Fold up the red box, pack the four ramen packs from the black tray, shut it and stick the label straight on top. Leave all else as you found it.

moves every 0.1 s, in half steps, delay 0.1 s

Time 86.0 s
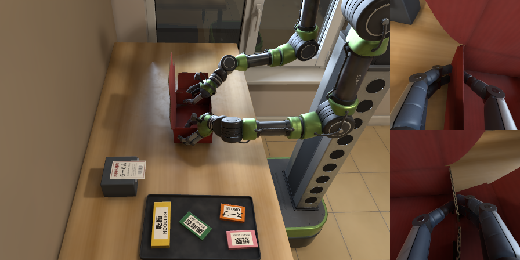C546 R500724514422562499498500600000t500494644i512508647m488509647e626674551 L498722457424564509500485599011t500515644i512488645m488486646e626675437

L500500502517500502500
hold
hold
hold
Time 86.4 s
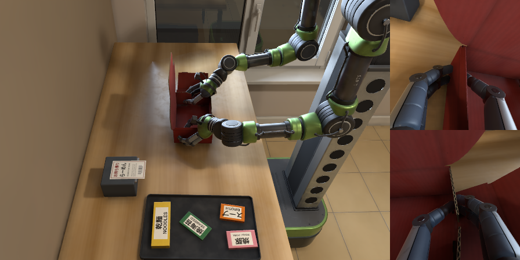C546 R500724514422562499498500600000t500494644i512508647m488509647e626674551 L498722457423563514500478598011t500515644i512489645m488485646e625675438

L500500502510500499500
L500500502516500500500
L500500502516500500500t500477489i500515493m500523490
hold
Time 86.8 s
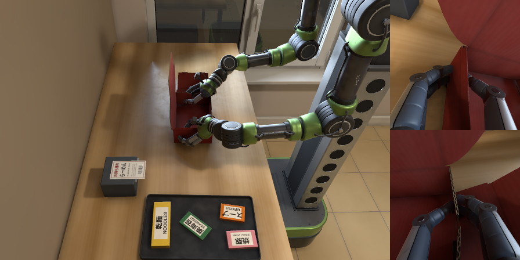C546 R500724514422562499498500600000t500494644i512508647m488509647e626674551 L498722457423562517500474597011t500516644i512490645m488485646e625675438

hold
hold
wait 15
L499498504490500501500
L500500502475500500500
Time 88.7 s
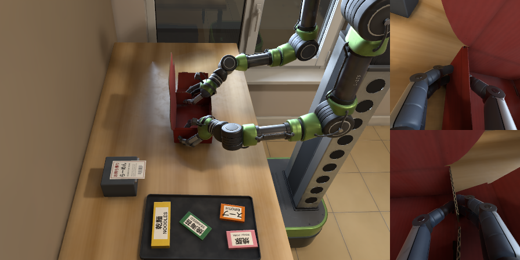C546 R501724514422562499498500600000t500494644i512508647m488509647e626674551 L498722457423562518500472596011t500516644i512490645m488485646e625675438

L500498502467500500500
L500500502467500500500
L499498504469500502500
L499500504471498501500
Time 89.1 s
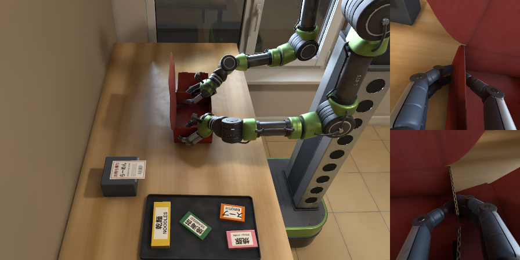C546 R501724514422562499498500600000t500494644i512508647m488509647e626674551 L498722457423564508500488599008t500514643i512490645m488488645e626675437

L501500504480498501500t500479489i500517493m500521490
hold
hold
hold
